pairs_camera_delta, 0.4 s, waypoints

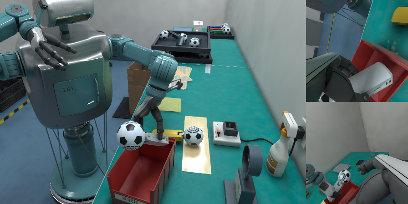R -266 -141 712, 83 46 32, 4 53 -85, 96, tips 15 -12 123, 21 106 124, 4 106 125. L -4 114 736, 23 97 -3, 85 -21 -49, 43, tips 14 -19 124, 21 -76 125, 5 -77 126. Camera 649, 0 -86 -51

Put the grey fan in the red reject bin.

R: position x=+0 y=+0 z=+0 | L: position x=+2 y=+60 z=+38 rotation rx=+4.2 ry=-1.5 rz=-2.6 grip=-15 thumb thumb_x=+3 thumb_y=-25 thumb_z=-6 index index_x=+0 index_y=+17 index_z=-3 middle middle_x=+0 middle_y=+10 middle_z=-3
